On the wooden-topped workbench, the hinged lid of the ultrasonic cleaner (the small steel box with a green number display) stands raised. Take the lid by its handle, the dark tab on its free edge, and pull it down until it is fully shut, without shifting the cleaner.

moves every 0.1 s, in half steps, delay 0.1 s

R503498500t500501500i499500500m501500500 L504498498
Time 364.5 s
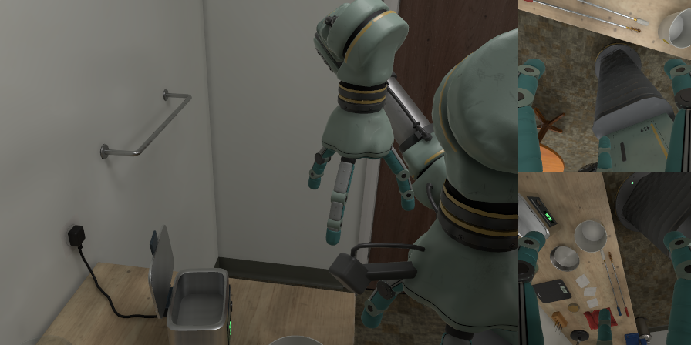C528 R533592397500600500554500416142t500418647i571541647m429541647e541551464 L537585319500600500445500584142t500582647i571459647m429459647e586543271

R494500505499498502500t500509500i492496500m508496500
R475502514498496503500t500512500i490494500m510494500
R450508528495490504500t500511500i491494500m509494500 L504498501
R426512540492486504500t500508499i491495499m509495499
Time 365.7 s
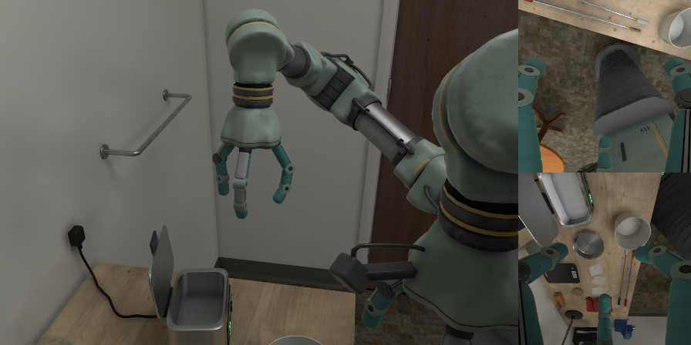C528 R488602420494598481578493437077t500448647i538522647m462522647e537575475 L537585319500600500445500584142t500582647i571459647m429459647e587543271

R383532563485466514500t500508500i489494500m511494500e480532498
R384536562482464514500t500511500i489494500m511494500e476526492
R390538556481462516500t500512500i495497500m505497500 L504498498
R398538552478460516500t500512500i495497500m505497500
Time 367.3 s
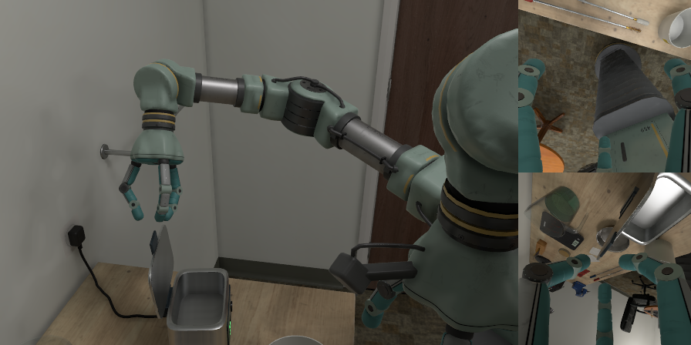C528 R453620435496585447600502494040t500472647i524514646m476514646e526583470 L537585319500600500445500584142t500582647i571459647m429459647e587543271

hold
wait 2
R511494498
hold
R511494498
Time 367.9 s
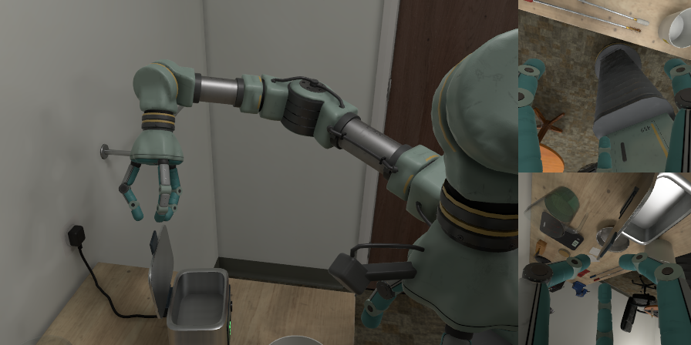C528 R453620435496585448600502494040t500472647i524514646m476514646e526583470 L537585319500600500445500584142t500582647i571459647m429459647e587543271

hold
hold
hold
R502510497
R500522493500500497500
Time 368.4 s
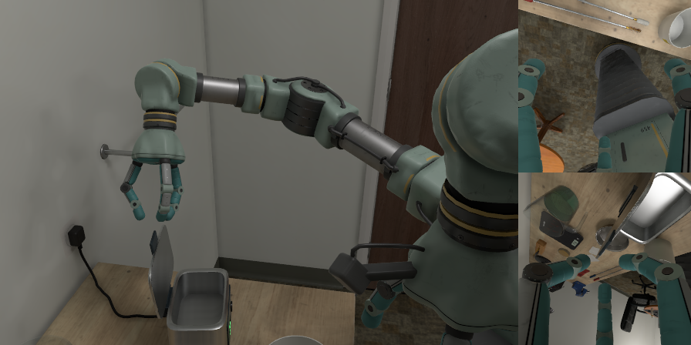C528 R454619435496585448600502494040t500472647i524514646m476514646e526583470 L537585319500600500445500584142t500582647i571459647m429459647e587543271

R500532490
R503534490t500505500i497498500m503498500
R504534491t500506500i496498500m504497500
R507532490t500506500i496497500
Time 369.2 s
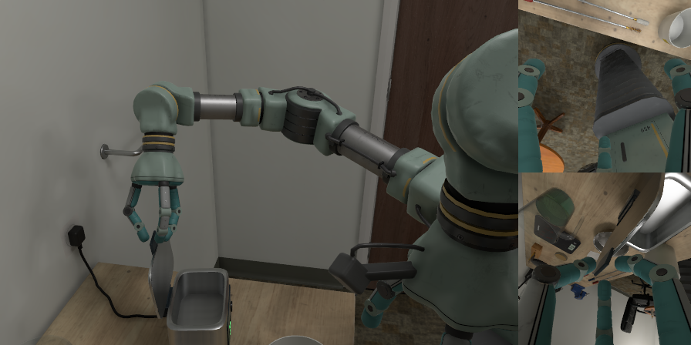C528 R453630432497585447600500494025t500482647i519510647m481510647e526588471 L537585319500600500445500584142t500582647i571459647m429459647e587543271

Rt500506500i496498500m504498500
R506498499t500506500i496498500m504498500
Rt500506500i496498500m504498500
Rt500501499i496497500m504497500
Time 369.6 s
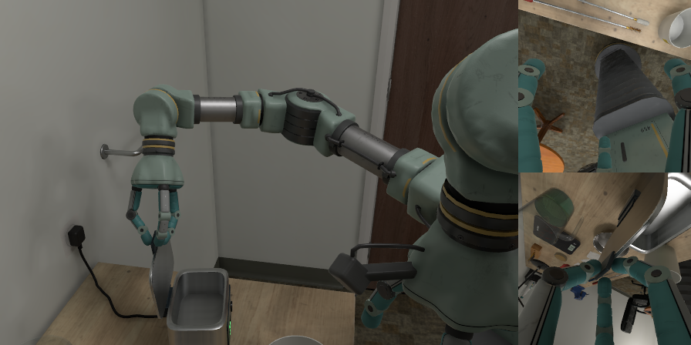C528 R453631432497585447600500494014t500488647i514509647m486508647e525588471 L537585318500600500445500584142t500582647i571459647m429459647e587543271

Ri496497500m505497500
R509498501i500499500m505497500
R518498503501498506500m505497499
R529498501501496513500m505497499
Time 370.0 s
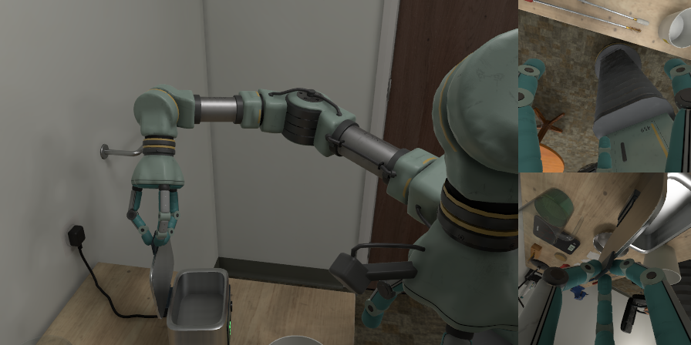C528 R453631432497585447600500494009t500487647i511508647m490506647e526589471 L537585318500600500445500584142t500582647i571459647m429459647e587543271

R541498498499494522500m505496500e523624529 Le496502505
R545500496498494526500t500501500m505496500
R554502497501494530500t500503499i496497498m503497498
R562508500501494536500t500507497i492495496m506495495
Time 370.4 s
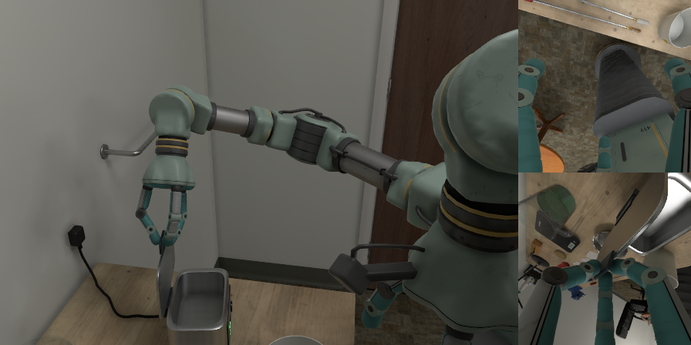C528 R459631432488584447599512497008t500486647i513508647m494505648e530612475 L537585319500600500445500584142t500582647i571459647m429459647e587543271

R569514500503492540500t500508496i492495496
R570520502504492542500t500507497i495496498m504496496
R569524503504492542500t500506498i496497498m504496497
R568530502504492542500t500505498
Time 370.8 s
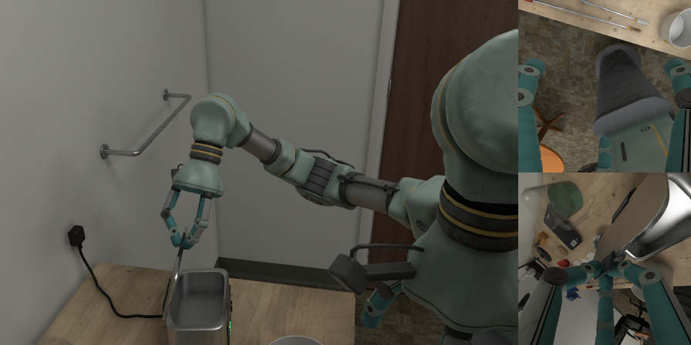C528 R469634432471580447594535502003t500488647i508505645m495505646e540634476 L537586318500600500445500584142t500582647i571459647m429459647e587543271

R563534501504492542500i497498498m503496497
R559540501506492544500i498498499
R556544501506492544500m503496498
R552548500506494544500t500504498e582606458
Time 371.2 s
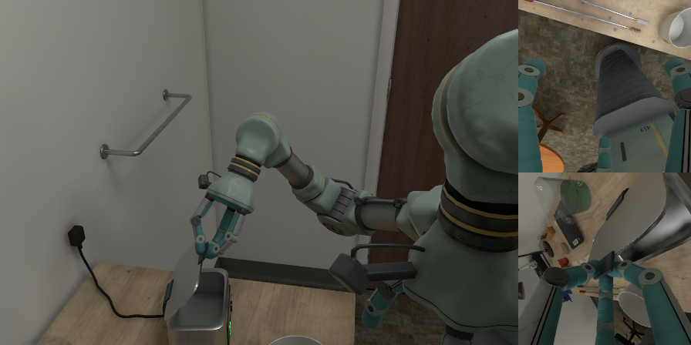C528 R479641432452570448579560508004t500488647i508506646m494505646e553652473 L537585319500600500445500584142t500582647i571459647m429459647e587543271

R546552501506494544500e585604448
R542554501508494543500e586602436
R537558500508496543500
R532560501508496543500
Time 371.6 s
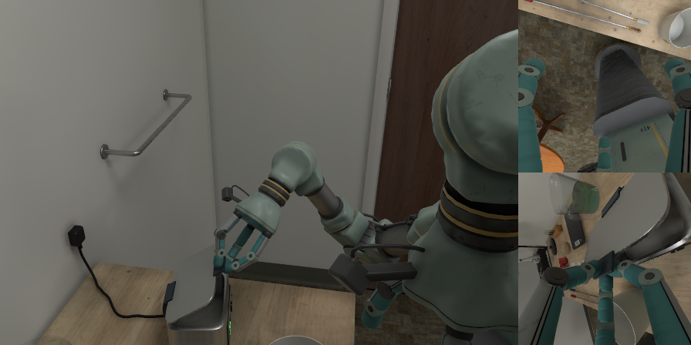C528 R485649432438560449563576512004t500488647i508506646m494505647e568670463 L537585318500600500445500584142t500582647i571459647m429459647e587543271

R527560500509498541500
R522556501509498539500
R514550501507500532500
R510540500506500526500
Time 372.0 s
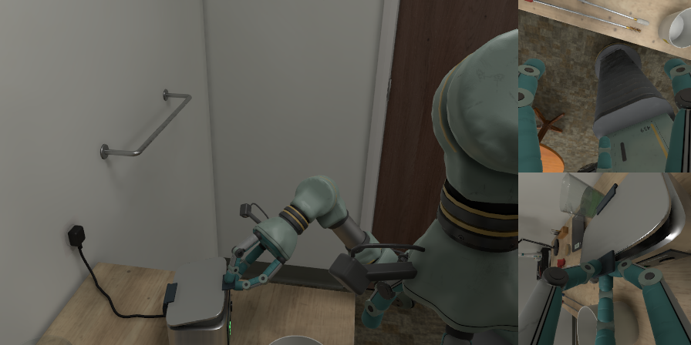C528 R489659432426546451543588518005t500487647i509506646m495505647e582682448 L537586318500600500445500584142t500582647i571459647m429459647e586543271

R507530500503500520500
R506520502502500514500
R504512501501498508500
hold
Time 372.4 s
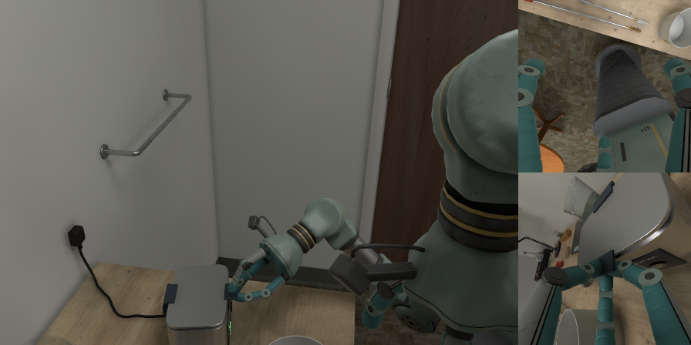C528 R489664432421538451533592519005t500487647i509506646m494505647e587686441 L537586318500600500445500584142t500582647i571459647m429459647e586543271

hold
R503498500500500500500
R503498500
hold
R504498501t500505498i499498499m502497498
R506496505t500501499i502500500m497500499
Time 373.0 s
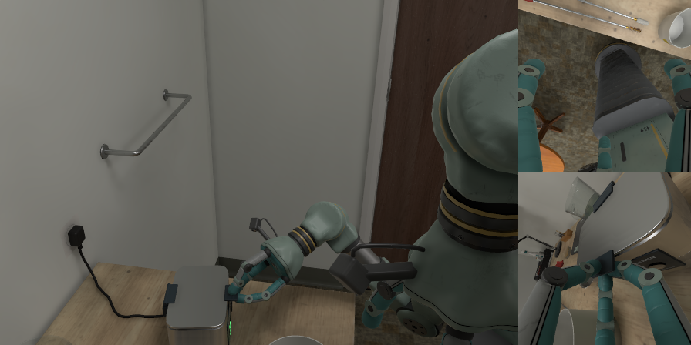C528 R489665432421537451531593520005t500486647i509506646m495505647e587686441 L537586318500600500445500584142t500582647i571459647m429459647e586543271

R512494514t500496500i507503501m491504500
R523492526502500497500t500490499i512506501m485507500e508492516
R533486539505500494500t500495499i508504500m490504500
R542476550507500490500t500489499i511506500m488506500
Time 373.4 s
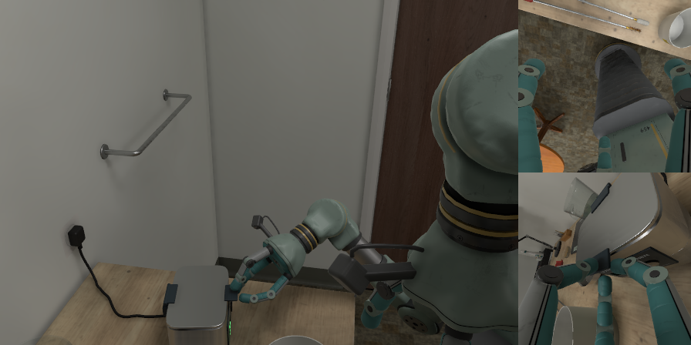C528 R492664436421539452533592521024t500479647i517510647m483510646e589685443 L537586319500600500445500584142t500582647i571459647m429459647e586543271

R544456562508500486500t500496500i504502500m495503500
R540434571510500483500t500489500i510506500m490506500
R528410574511500481500t500494500i505503500m494504500
R515392568511500481500t500487500i512507500m488507500e464400622
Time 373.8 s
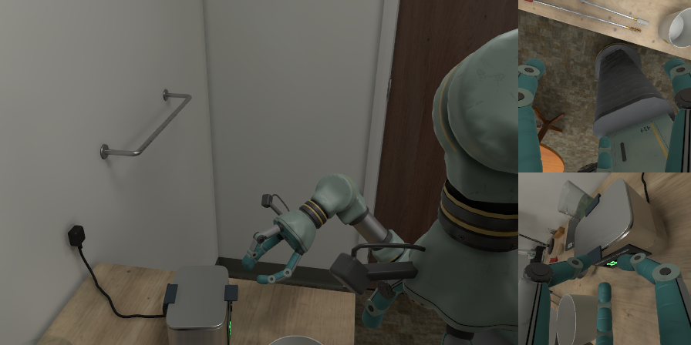C528 R499655447425548454541587526043t500470646i526515646m475515646e591675459 L537585319500600500445500584142t500582647i571459647m429459647e586543271

R506390556510500483500t500495500i505503500m495503500e454398608
R502402541509500484500t500491500i508505500m492505500e455408586
R501428526507500490500i505503500
R503458512
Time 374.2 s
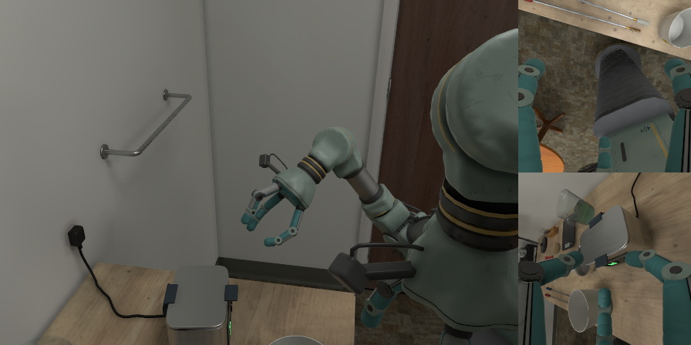C528 R499639456431558457550581531064t500459646i534520647m466520646e584659475 L537586319500600500445500584142t500582647i571459647m429459647e586543271

hold
hold
R503496500500500500500
hold
hold
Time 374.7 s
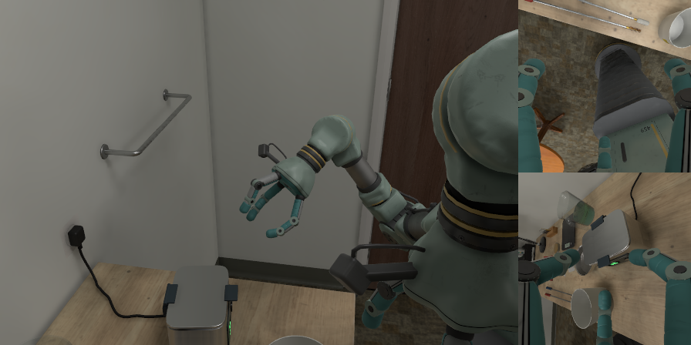C528 R499637457431558457550581531066t500459646i535521647m465521646e584657476 L537585318500600500445500584142t500582647i571459647m429459647e586543271

hold
hold
hold
hold
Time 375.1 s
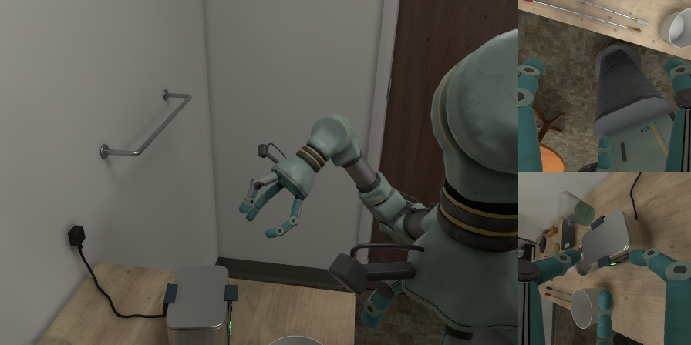C528 R499637456431559457550581531066t500459646i535521647m465521646e584657476 L537586319500600500445500584142t500582647i571459647m429459647e586543271

hold
hold
hold
hold
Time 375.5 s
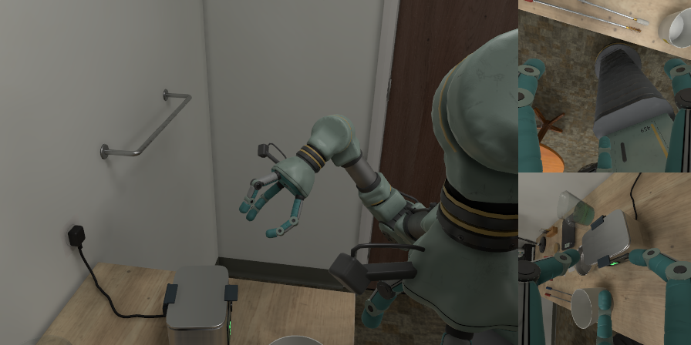C528 R499637456431559457550581531066t500459646i535521647m465521646e584657476 L537585319500600500445500584142t500582647i571459647m429459647e586543271

done
